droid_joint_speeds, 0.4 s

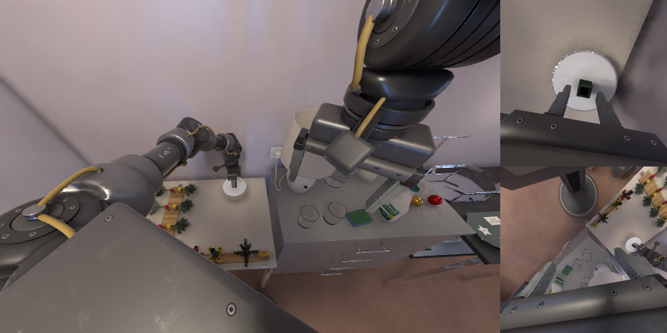R joints 140 4 -88 116 -68 46 -147, 318 -2 649, 0 0 -100, 0 100 0, 110. L joints 73 27 -127 48 -45 16 65, 587 398 106, -1 0 -100, 85 53 -1, 47. Torso joints 934. Base. Camera 120 38 868, 59 32 -74, 48 -88 0

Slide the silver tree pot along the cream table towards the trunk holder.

[0.00, 0.00, 0.00, 0.00, 0.00, 0.00, -0.01, 0.00, -0.01, -0.01, 0.00, -0.03, 0.00, 0.02, -0.01, 0.58, 0.000, 0.000, 0.000, 0.000]
